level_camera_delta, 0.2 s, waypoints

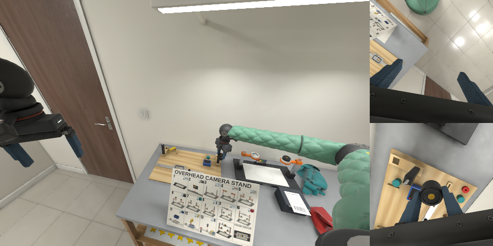R 256 633 638, -2 100 1, 42 1 -91, 41. L -370 259 254, 0 100 0, -96 0 -29, 110. Base. Camera 797, 0 50 87, 100 0 0

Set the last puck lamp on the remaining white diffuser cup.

R520461499500502501490 L500500500 B500500500
